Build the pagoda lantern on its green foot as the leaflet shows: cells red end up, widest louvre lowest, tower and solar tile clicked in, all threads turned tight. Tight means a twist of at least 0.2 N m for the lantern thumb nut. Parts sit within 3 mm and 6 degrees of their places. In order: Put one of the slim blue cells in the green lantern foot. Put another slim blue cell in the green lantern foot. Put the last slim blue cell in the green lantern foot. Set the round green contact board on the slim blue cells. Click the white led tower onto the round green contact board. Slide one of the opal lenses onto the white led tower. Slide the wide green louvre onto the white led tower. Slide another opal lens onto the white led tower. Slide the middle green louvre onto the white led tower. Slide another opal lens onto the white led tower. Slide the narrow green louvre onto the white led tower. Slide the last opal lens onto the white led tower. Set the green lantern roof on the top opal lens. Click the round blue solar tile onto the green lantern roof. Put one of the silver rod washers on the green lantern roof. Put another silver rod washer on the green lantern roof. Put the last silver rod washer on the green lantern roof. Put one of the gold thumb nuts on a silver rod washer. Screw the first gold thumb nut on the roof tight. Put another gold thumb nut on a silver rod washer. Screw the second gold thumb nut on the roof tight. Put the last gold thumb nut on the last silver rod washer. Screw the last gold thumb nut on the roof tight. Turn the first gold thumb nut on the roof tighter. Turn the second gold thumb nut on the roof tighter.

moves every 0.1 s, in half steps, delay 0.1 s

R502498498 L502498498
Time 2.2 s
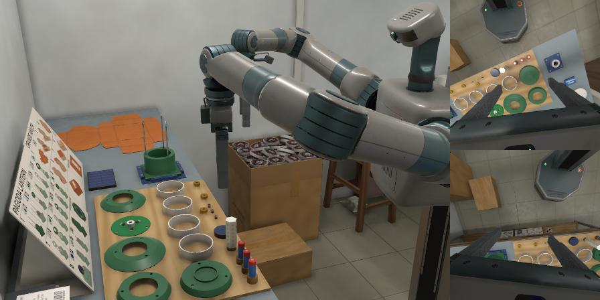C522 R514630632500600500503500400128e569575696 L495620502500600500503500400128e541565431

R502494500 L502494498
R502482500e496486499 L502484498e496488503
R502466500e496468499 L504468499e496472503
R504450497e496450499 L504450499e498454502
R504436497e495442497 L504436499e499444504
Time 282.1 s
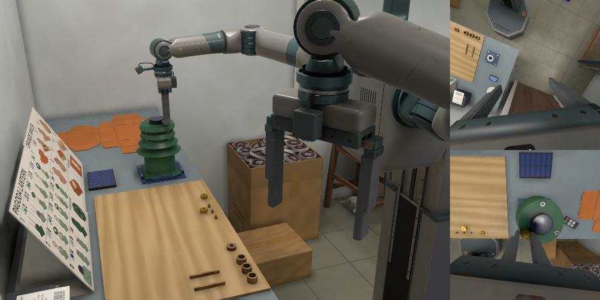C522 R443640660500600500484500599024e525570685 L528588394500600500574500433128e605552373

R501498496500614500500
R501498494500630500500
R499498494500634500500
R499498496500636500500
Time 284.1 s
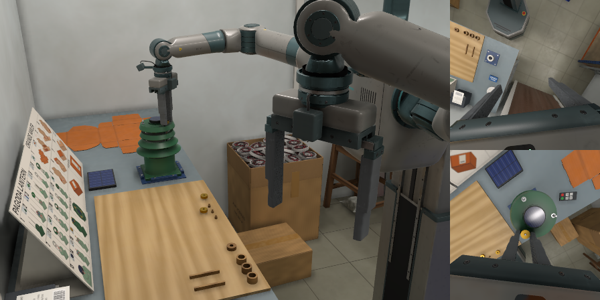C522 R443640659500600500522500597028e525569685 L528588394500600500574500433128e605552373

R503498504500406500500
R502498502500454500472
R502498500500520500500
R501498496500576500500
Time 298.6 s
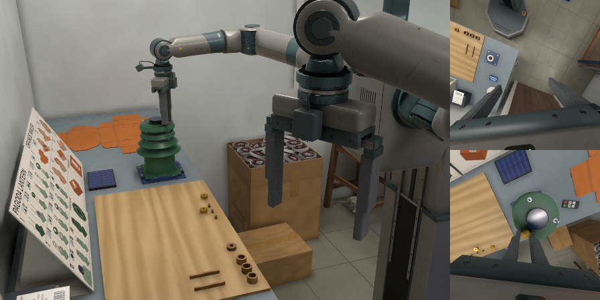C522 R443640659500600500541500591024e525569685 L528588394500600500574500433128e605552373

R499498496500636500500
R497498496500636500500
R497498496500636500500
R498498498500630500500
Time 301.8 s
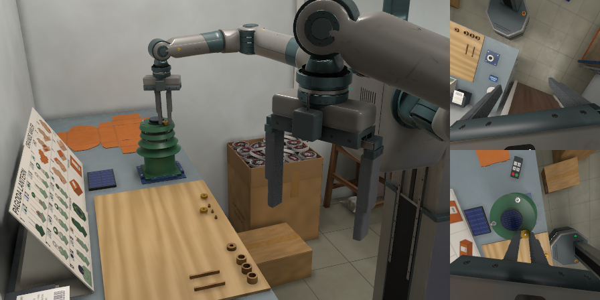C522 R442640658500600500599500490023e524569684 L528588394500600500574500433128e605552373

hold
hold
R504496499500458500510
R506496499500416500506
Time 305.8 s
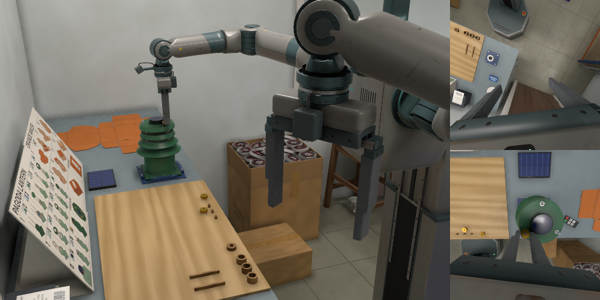C522 R443640660500600500484500599024e525570685 L528588394500600500574500433128e605552373

R501498496500614500500e495496497
R501498494500630500500
R499498494500634502500
R499498494500636502500
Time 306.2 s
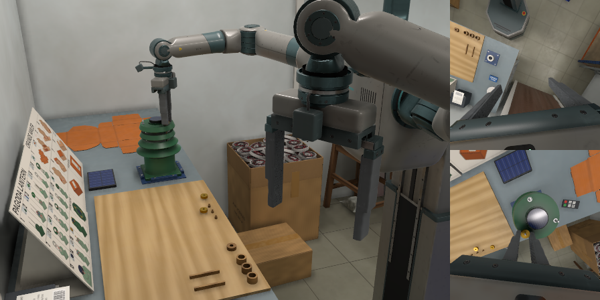C522 R443640659500600500533500595024e525569685 L528588394500600500574500433128e605552373

R497498496500636500500e491494493
R497498496500636500500
R498496498500636500500
R498496498502630500500
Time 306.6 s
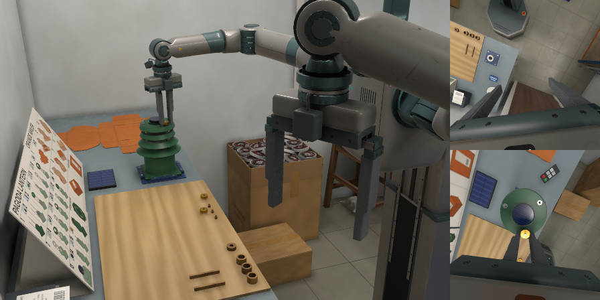C522 R443640658500600500592500538024e524569684 L528588394500600500574500433128e605552373

R498496500500596500500
R500496500
R502496500500522500500
hold
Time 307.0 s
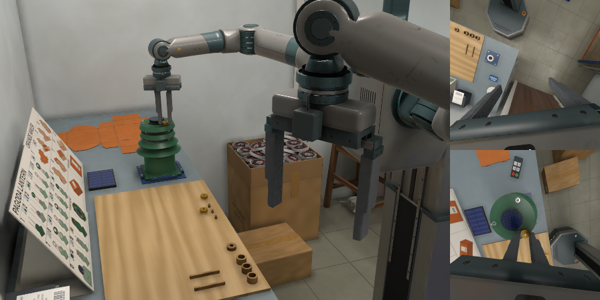C522 R442640658500600500599500490024e524569684 L528588394500600500574500433128e605552373

hold
hold
R502496500500500500510
R502496500500500500505
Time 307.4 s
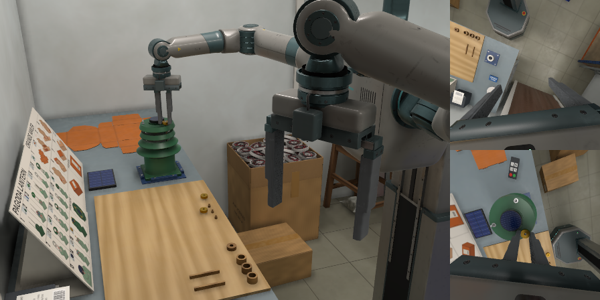C522 R442640658500600500599500488025e524569684 L528588394500600500574500433128e605552373

hold
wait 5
R502500500
hold
hold
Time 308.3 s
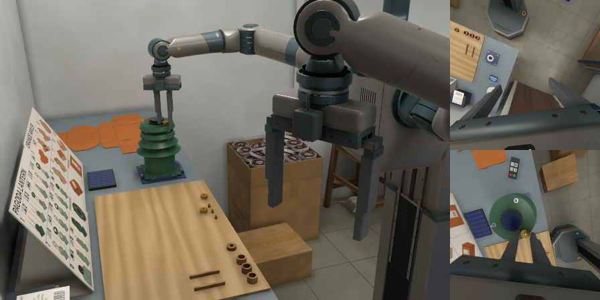C522 R442640658500600500599500488029e524569684 L528588394500600500574500433128e605552373

hold
hold
R504480499
R506462497500498500500
R514448486500490500500
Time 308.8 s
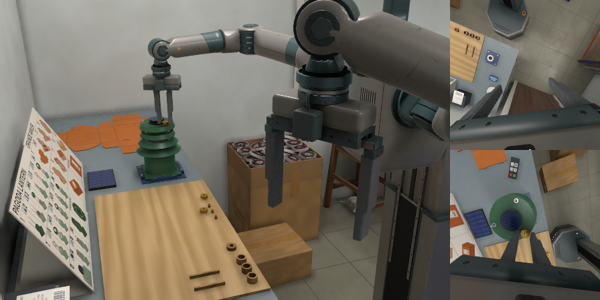C522 R442639658500600500599500488029e524569684 L528588394500600500574500433128e605552373

R522448472500480500500
R533466456500466500500
R540490445500456500500
R545516440500452500500e509498505
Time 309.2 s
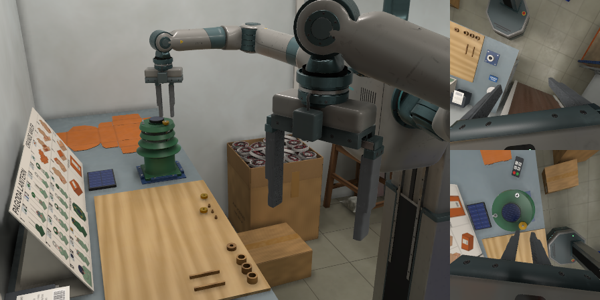C522 R445632654500600500600500500029e525568685 L528588394500600500574500433128e605552373

R543534440500450500500
R542546445500450500500
R540552447500448500507
R540558449500448498500
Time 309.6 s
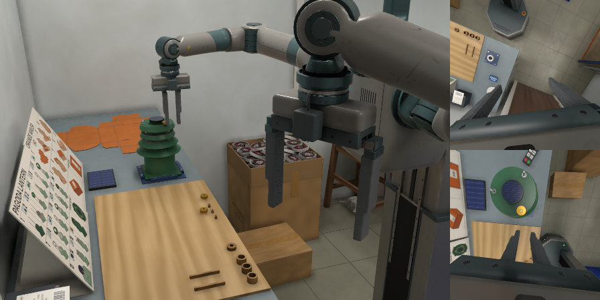C522 R452637644499600501596500527029e526568686 L528588394500600500574500433128e605552373

R539560451498448498500
R539560451498450498500
R537560451498450500500
R537560451498448500500
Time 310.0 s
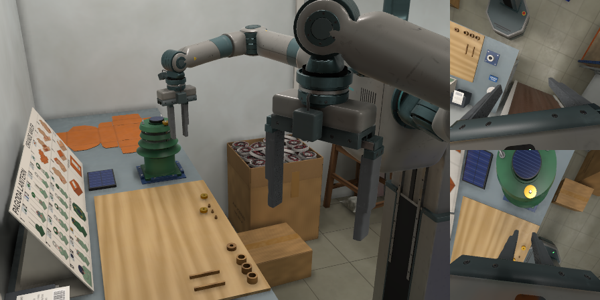C522 R457647636500600500585500553036e526570686 L528588394500600500574500433128e605552373

R537562451498448500500
R539562451500448500500
R537562451500450500500
R536560449500450500500
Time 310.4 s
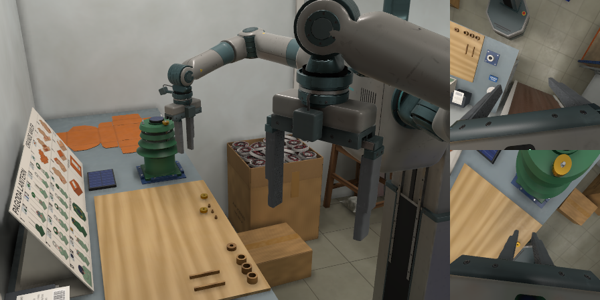C522 R464659627500600500563500578036e524573684 L528588394500600500574500433128e605552373

R537560451498450500500
R537560451498448500500e473510482
R537562451498448500500e470508481
R537562451498448500500
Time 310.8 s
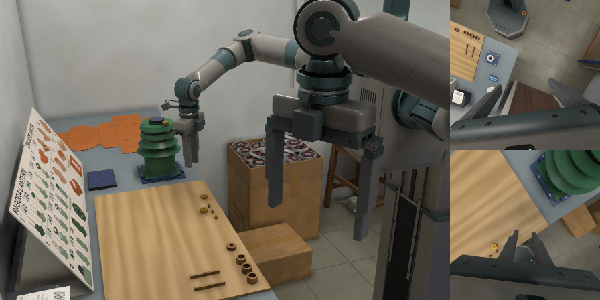C522 R469669620500600500539500592036e521575682 L528588394500600500574500433128e605552373

R537562451498450500500
R537560451500450500500
R535556456500454500500
R528544463500462500500
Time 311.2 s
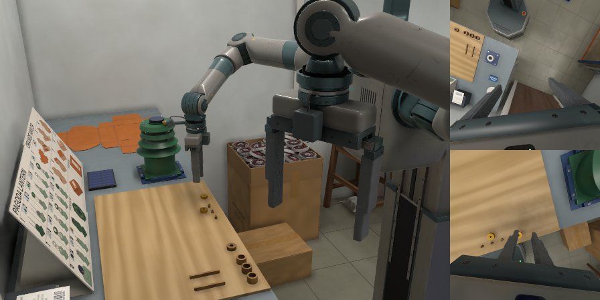C522 R474679612500600500512500599036e515577678 L528588394500600500574500433128e605552373

R520532474498472500500
R514518484
R509508492498492500500
hold
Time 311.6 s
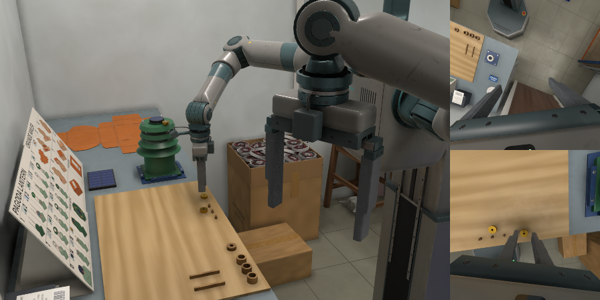C522 R477683608500600500499500600036e513579676 L528588394500600500574500433128e605552373

hold
hold
hold
hold
R500498502
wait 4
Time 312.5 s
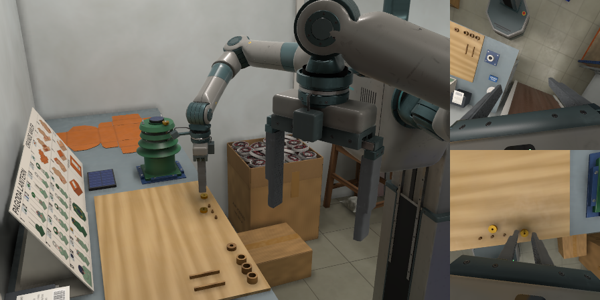C522 R477683608500600500499500600036e513579677 L528588394500600500574500433128e605552373

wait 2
R500510500
R500520500
R500530498
R500534498
R502534500
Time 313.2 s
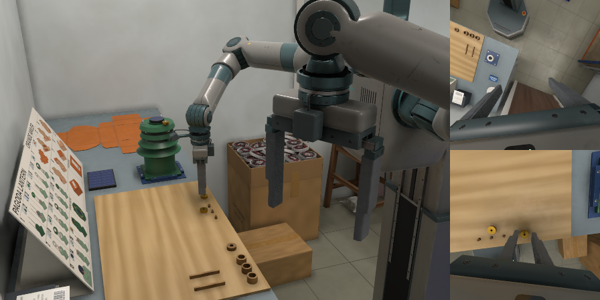C522 R477686608500600500499500600036e512581675 L528588394500600500574500433128e605552373

R502530502
R502520502
hold
hold
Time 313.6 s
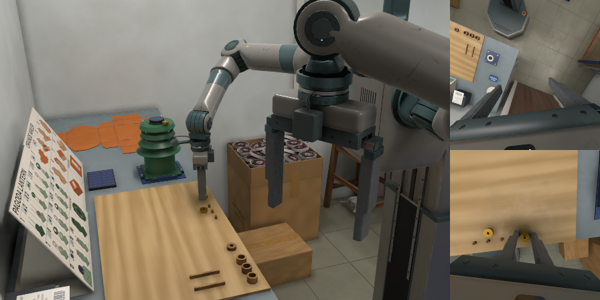C522 R476691608500600500499500600036e511582675 L528588394500600500574500433128e605552373

R502500500
R502500500502500500464
hold
hold
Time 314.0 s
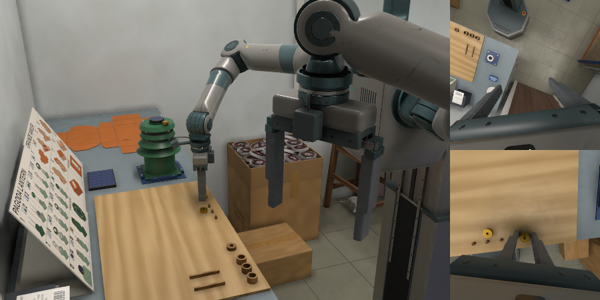C522 R477691608500600500499500600023e511583674 L528588394500600500574500433128e605552373

hold
R502498502
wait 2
R502482500e500490502
R500464500e505484507
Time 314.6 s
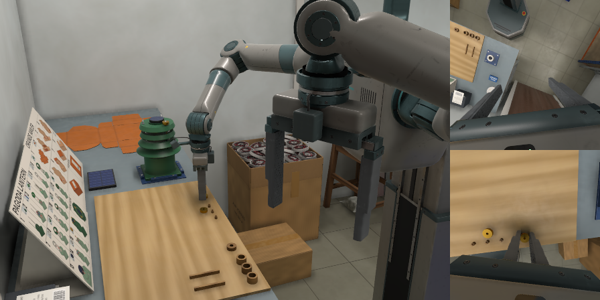C522 R477691608501600500499500600023e511582674 L528588394500600500574500433128e605552373

R498448502500498502500e508474509
R493440507500494500500
R481434521500486500500
R465428536500476500500
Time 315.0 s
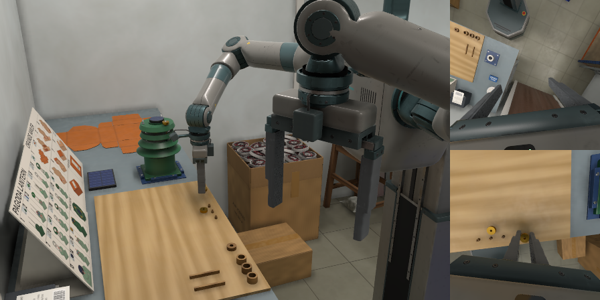C522 R475682609500600500496500600023e513578676 L528588394499600500574500433128e605552373

R448416553500464500500
R435408563500456500500
R428400570500450500500
R427398573500450500500
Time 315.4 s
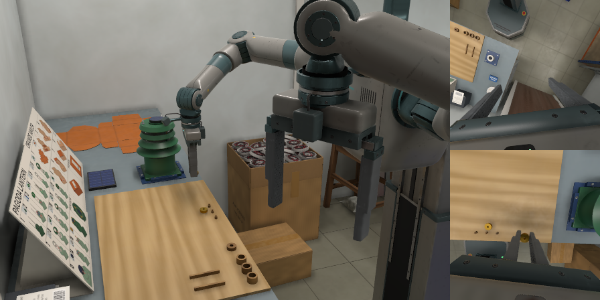C522 R466669618500600500475500597023e518574680 L528588394500600500574500433128e605552373

R427398573500448500500
R427398573500448500500
R427398573500448500500e497470496
R427398573502448500500
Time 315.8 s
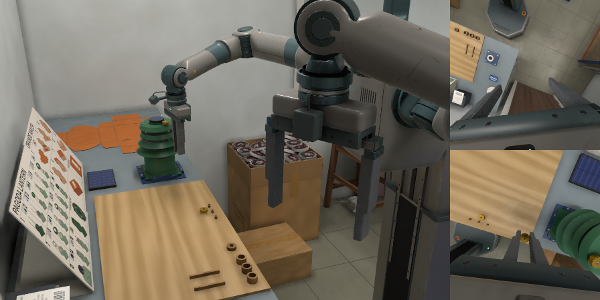C522 R454652630500600499448501586023e520570682 L528588394500600500574500433128e605552373

R427398573502450500500
R428400570502450502500
R435412563500456502500
R442428556500462502500
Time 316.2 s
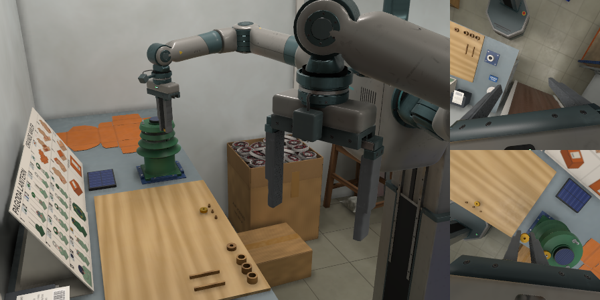C522 R442637641500600500427500568023e518566680 L528588394500600500574500433128e605552373

R446452555500466500500
R445472558502468500500
R430486568502464500500
R420494580502460502500e450492455
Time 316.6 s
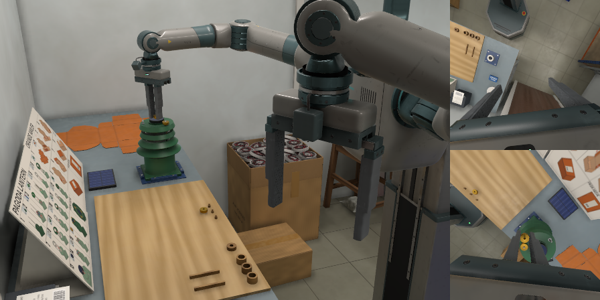C522 R433631651501600499415501553023e514564677 L528588394499600500574500433128e605552373

R422500578500460502500e445492450
R434504568502464502500
R455512548502474502500
R474518529
